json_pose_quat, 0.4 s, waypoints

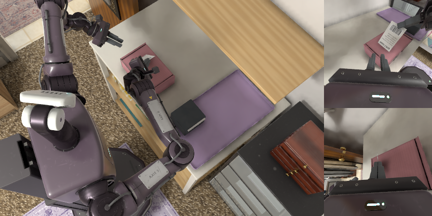R 433 331 166, 55 63 -55, 17 -73 -66, 0. L 358 485 154, 68 -47 -57, -57 -82 1, 14. Base. Camera 210 -328 1312, 15 34 -93, 91 -42 0
{"right": {"position": [0.433, 0.331, 0.166], "rotation": [0.367, -0.881, 0.030, -0.298], "gripper": 0.000}, "left": {"position": [0.358, 0.485, 0.154], "rotation": [0.140, 0.845, -0.260, 0.445], "gripper": 0.014}, "base": [0.000, 0.000, 0.000]}

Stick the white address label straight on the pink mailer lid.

{"right": {"position": [0.437, 0.310, 0.139], "rotation": [0.365, -0.881, 0.032, -0.299]}, "left": {"position": [0.414, 0.420, 0.153], "rotation": [0.121, 0.869, -0.253, 0.408], "gripper": 0.003}}
